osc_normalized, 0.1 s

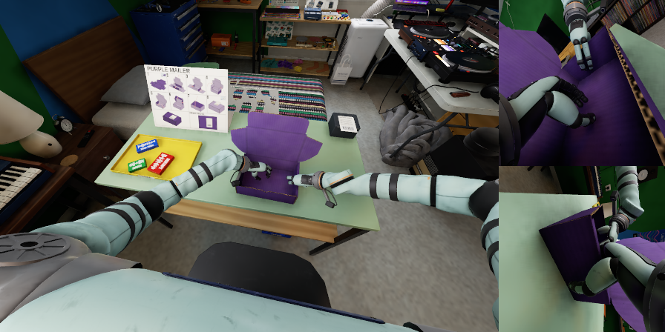R 465 -109 31, 46 12 -88, -2 99 12, 22, tips 11 19 104, 21 53 105, 4 53 105. L 473 23 20, 7 -26 -96, -37 89 -27, 24, tips 14 -21 104, 18 -57 106, 3 -57 105. Base. Head 10 52. Camera 92 11 641, 56 11 -82, 17 -98 -1

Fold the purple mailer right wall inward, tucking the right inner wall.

[0.002, 0.001, 0.064, 0.000, 0.000, 0.000, 0.40, 0.003, 0.009, 0.000, -0.008, -0.002, 0.000, 0.000, 0.006, 0.004, 0.003, 0.010, 0.085, 0.000, 0.000, 0.000, 0.01, -0.010, 0.003, -0.001, 0.000, 0.000, 0.000, 0.000, 0.000, 0.000, 0.000, 0.000, 0.000, 0.000, 0.000]
